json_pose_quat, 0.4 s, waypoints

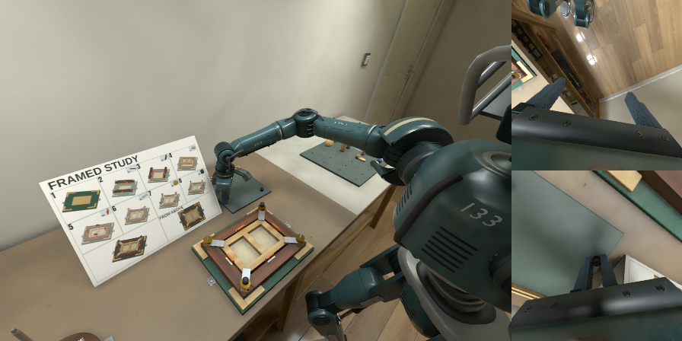R 543 -370 826, 0 -1 -100, 8 100 -1, 16. L 348 290 1056, 0 0 -100, 0 100 0, 110. Base. Camera 482 296 1432, -6 -82 -57, -100 3 6
{"right": {"position": [0.543, -0.370, 0.826], "rotation": [0.000, -0.041, -0.999, 0.006], "gripper": 0.016}, "left": {"position": [0.348, 0.290, 1.056], "rotation": [0.000, 0.000, -1.000, 0.000], "gripper": 0.110}, "base": [0.000, 0.000, 0.000]}

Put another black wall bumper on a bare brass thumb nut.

{"right": {"position": [0.543, -0.371, 0.837], "rotation": [0.001, -0.045, -0.999, 0.008], "gripper": 0.007}, "left": {"position": [0.349, 0.290, 1.057]}}
